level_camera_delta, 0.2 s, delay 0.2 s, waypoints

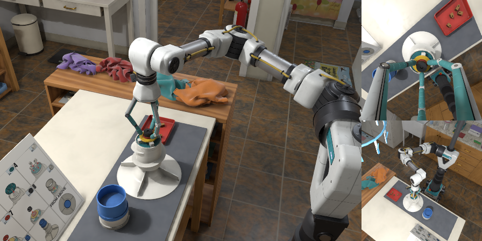R -82 759 866, 0 100 0, 99 0 10, 35, tips 0 -24 199, 21 12 199, -21 13 200. Base. Camera 979, 2 63 77, 100 -4 0

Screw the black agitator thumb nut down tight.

R500500500501444500499t500501500i500500500m500500500 B500500500
